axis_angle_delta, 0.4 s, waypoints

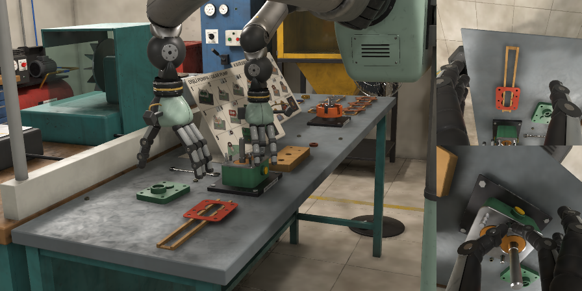R 394 -60 88, 0 3 -100, -57 82 3, 3, tips 0 -10 145, 23 78 145, 0 10 146, -23 78 145. L 410 381 179, 1 1 -100, 100 0 1, 126, tips 0 74 145, 23 -75 146, 0 -70 147, -23 -75 146. Base. Camera -183 1358 511, 43 -87 -25, -90 -44 -4

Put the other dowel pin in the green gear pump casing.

right position: 0.0 0.0 0.0; gripper: 0.0; thumb: 0.0 0.0 0.0; index: 0.0 0.0 0.0; middle: 0.0 -0.1 0.0; ring: 0.0 0.0 0.0
left position: 0.1 -2.9 -1.6; rotation: 0.99 -0.14 0.08 0.3; gripper: 11.8; thumb: 0.0 -0.5 -0.1; index: 0.0 0.9 0.1; middle: 0.0 0.3 -0.1; ring: 0.0 0.9 0.1
base: 0.0 0.0 0.0
